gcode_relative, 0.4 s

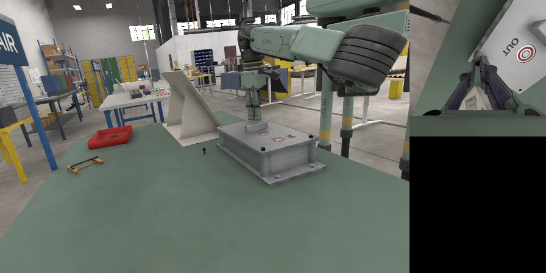R 452 -229 952, 0 0 -100, 98 21 0, 10. Base. Camera 1070 247 1139, -60 -74 -30, -75 65 -12

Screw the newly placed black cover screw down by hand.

G91 G1 X-0.1 Y0.1 Z0.1 A0.0 B-0.1 C-1.8 S18.6
